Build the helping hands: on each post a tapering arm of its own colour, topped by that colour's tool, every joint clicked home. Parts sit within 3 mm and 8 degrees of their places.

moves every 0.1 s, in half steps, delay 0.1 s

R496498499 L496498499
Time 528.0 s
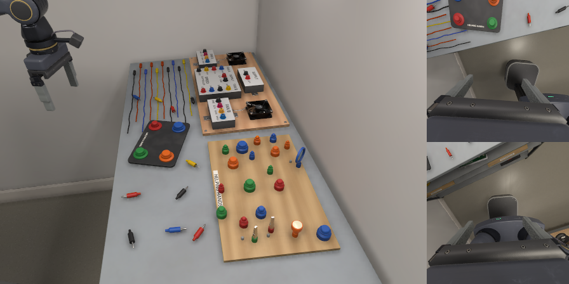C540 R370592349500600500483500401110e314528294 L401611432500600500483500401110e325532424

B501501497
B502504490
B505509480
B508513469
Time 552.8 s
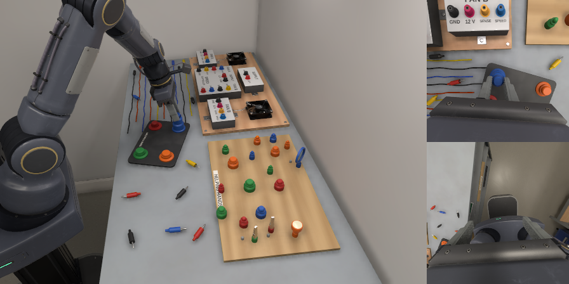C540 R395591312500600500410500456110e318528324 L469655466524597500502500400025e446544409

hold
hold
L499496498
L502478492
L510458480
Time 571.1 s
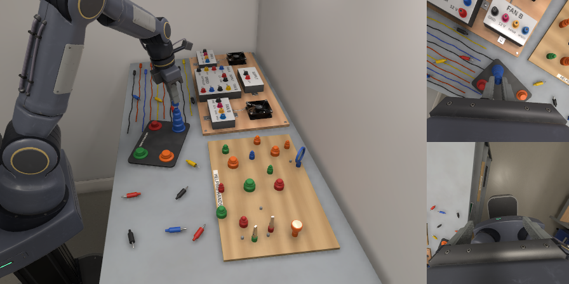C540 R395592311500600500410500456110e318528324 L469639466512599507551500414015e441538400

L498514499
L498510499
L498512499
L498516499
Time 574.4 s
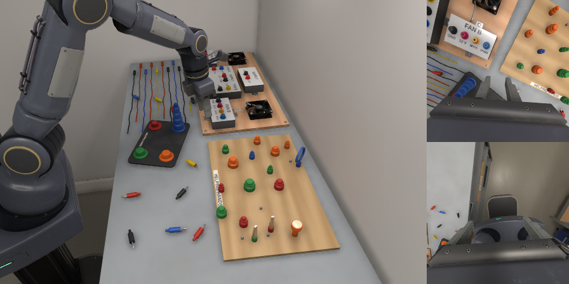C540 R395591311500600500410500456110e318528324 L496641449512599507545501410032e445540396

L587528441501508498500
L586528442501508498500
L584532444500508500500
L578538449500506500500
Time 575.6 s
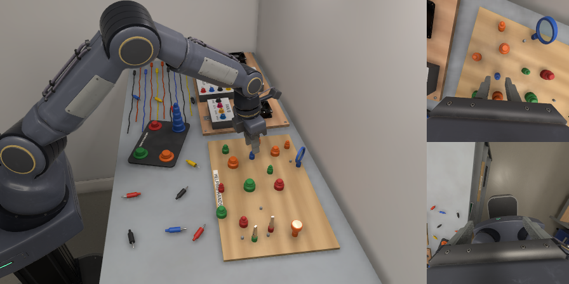C540 R395592311500600500410500456110e318528324 L528657427513599505536500407032e464555390

L496532501
L498528501
L498516501
hold
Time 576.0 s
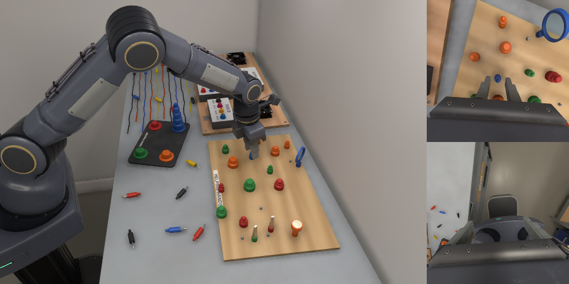C540 R395592311500600500410500456110e318528324 L527663427513599505536500407032e466558391

hold
L498496501500500500468
hold
L498498499
hold
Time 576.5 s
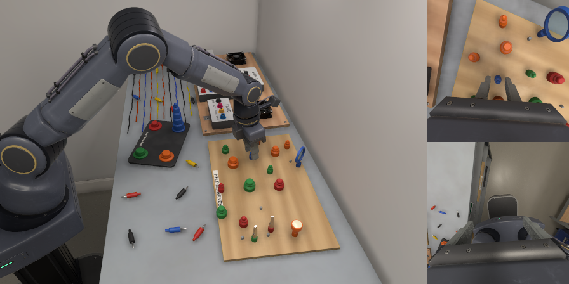C540 R395592311500600500410500456110e318528324 L528663428513599505536500407032e467558391

hold
hold
L495494503
L480472511
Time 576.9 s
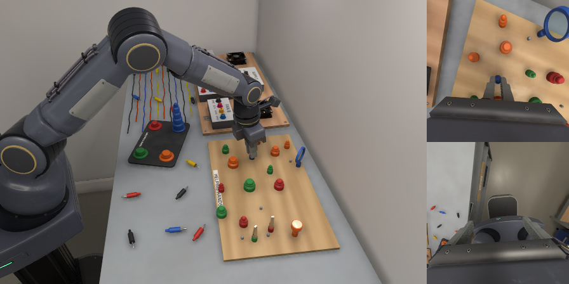C540 R395592311500600500410500456110e318528324 L528664427513599505536500407012e467558391

L463448523
L440438540
L419442553
L409448560
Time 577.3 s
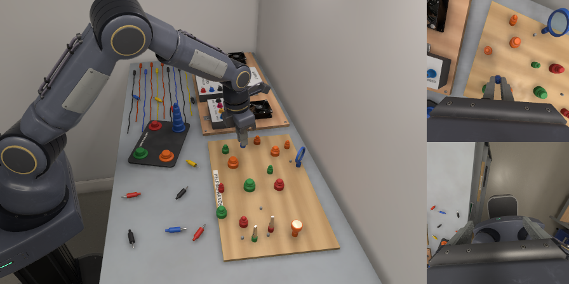C540 R395592311500600500410500456110e318528324 L519654433514599505536500407012e460551392

L405454561
L405456561
L405456561
L404454563
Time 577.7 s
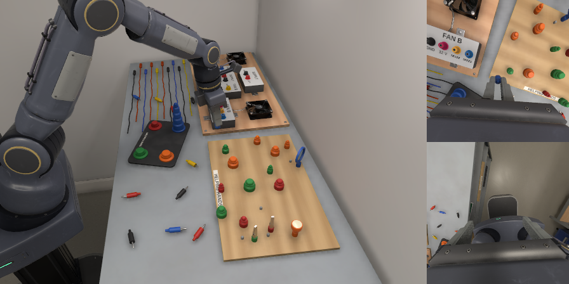C540 R395592311500600500410500456110e318528324 L500645446514599505536499407012e449542396

L405456561
L405458561
L407462560
L415472554
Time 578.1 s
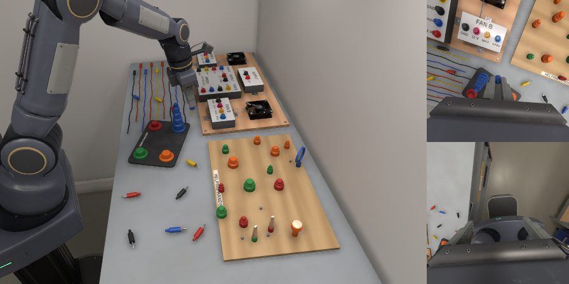C540 R395592311500600500410500456110e318528324 L480636459513599505536500407012e439537398

L432488544
L460496526
L485498508
hold
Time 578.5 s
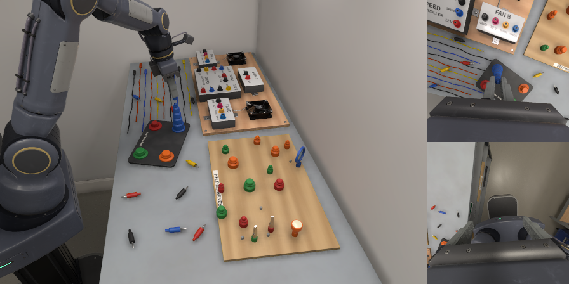C540 R395591312500600500410500456110e318528324 L469633466513599505536499407012e438537399

hold
L498500499
hold
L498506499
L498514499
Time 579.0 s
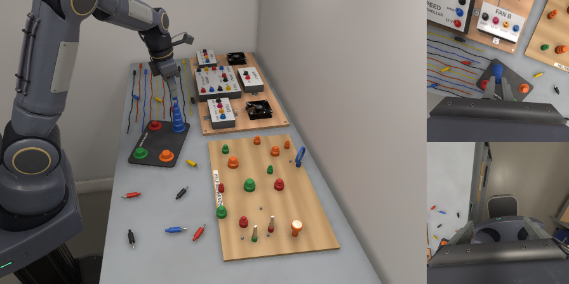C540 R395592311500600500410500456110e318528324 L469633466513599505536500407012e438537399

L498520499
L498516499
L498512499501500498500
L498510499
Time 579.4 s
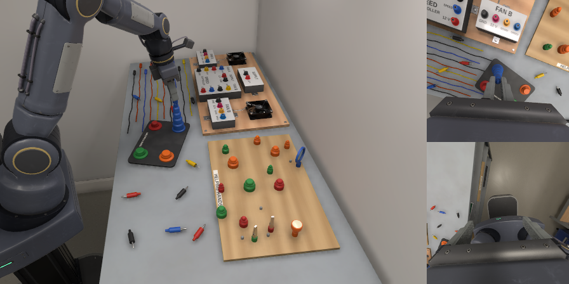C540 R395592311500600500410500456110e318528324 L469637466513599505536500407012e439538400

L498512499
L498516499
L498518499
L498524499
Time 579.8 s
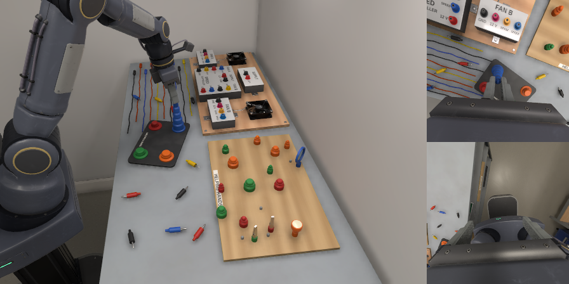C540 R395591311500600500410500456110e318528324 L469639466514599505536500407012e440538401

L498528499
L498528499
L499526498
L499518498
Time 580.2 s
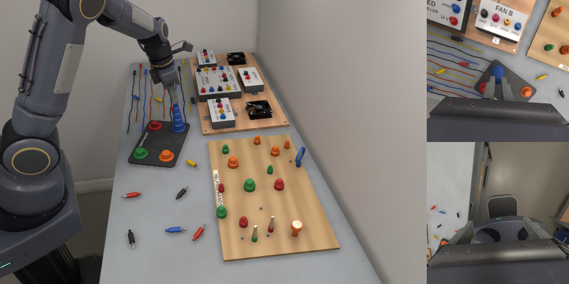C540 R395592311500600500410500456110e318528324 L469639466515599506536500407013e441539401

L498508499
L498500499
L498494499
hold
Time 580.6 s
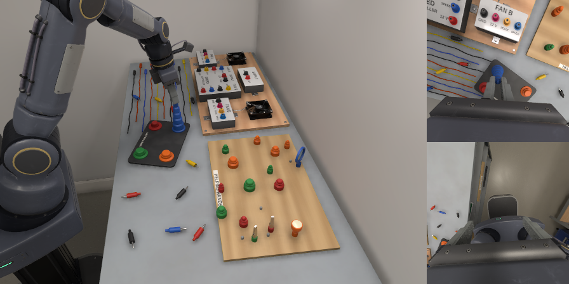C540 R395592311500600500410500456110e318528324 L469639466514599505536500407012e440539401

hold
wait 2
L498494499500500500514
hold
hold
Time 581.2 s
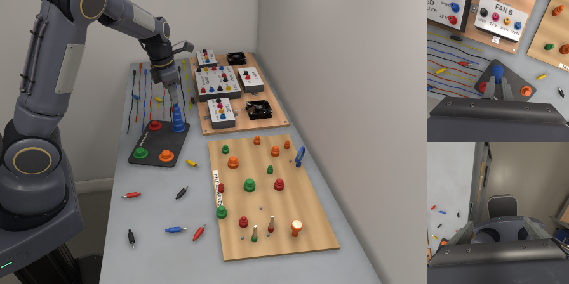C540 R395591311500600500410500456110e318528324 L469639466514599505536500407012e440538401

hold
hold
hold
L503488497
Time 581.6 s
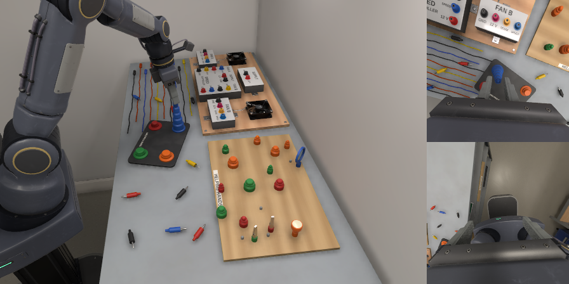C540 R395591311500600500410500456110e318528324 L469639466514599505536500407026e440538401

L512466493501498498500
L534456480502492499500
L566462462502486499500
L590480450503484497500
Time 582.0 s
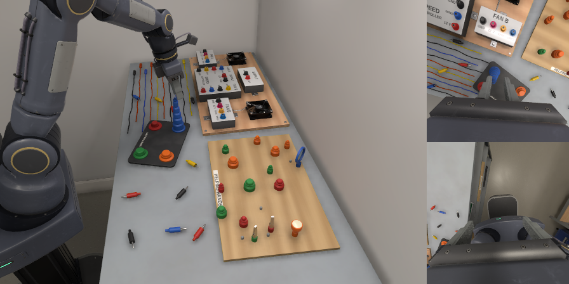C540 R395591311500600500410500456110e318528324 L474632464514599506539500408026e437536399

L604496445503484497500
L601508447503482497500
L601514447501482496500
L600514446502482494500
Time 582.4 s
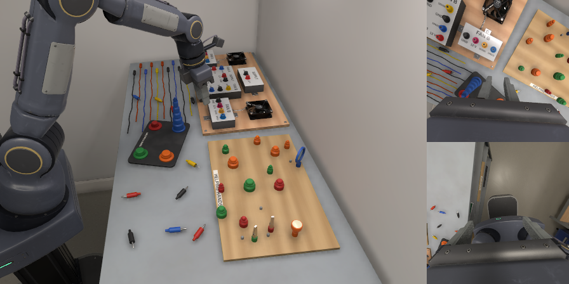C540 R395592311500600500410500456110e318528324 L495632453515598510550501414026e438536396

L602516445503482495500
L602516445503482495500
L602518445501482496500
L600516446501482496500
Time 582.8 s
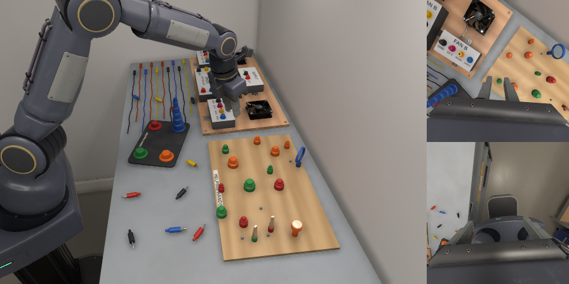C540 R395592311500600500410500456110e318528324 L517636441516598514561501421026e448542393

L600516446503482497500
L600516446503482495500
L597516448503482495500
L599518448502482494500
